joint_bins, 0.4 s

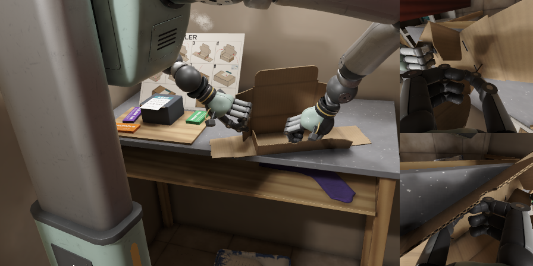R joints 66 58 -107 92 -31 9 17, 489 -248 17, 12 50 -86, -25 85 46, 0, tips 0 2 144, 23 11 109, 0 11 108, -23 11 108. L joints 63 27 -109 106 -14 -36 49, 454 -85 62, 36 -56 -75, 9 82 -57, 0, tips 0 0 145, 23 -11 108, 0 -12 108, -23 -11 108. Torso joints 839. Base. Camera -510 -555 594, 75 49 -45, 51 -86 -9

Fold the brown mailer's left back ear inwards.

125 133 128 138 131 120 131 0 128 127 128 128 128 128 128 128 128 128 128 128 130 128 126 129 129 128 129 1 128 128 128 128 128 128 128 128 128 128 128 128 128 128 128 128
